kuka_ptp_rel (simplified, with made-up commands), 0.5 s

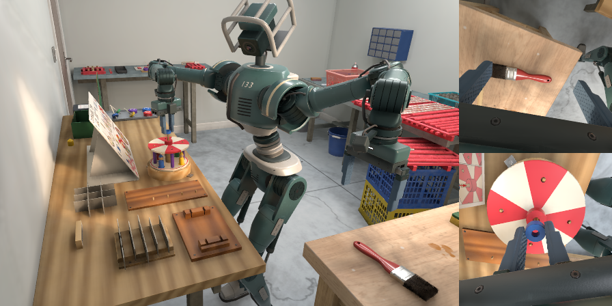R joints 95 44 -85 123 -82 96 -25, 357 -139 185, 0 0 -100, -96 -27 0, 25. L joints 40 125 -47 81 -64 92 147, 197 670 285, 0 0 -100, 0 -100 0, 110. Torso joints 412. Base. Camera 776 1058 642, -47 -79 -40, -87 50 3

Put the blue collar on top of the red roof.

R: PTP_REL {A1 -0.67, A2 0.21, A3 -0.41, A4 0.56, A5 -0.84, A6 -0.52, A7 0.24}
R: GRIP(0.0)
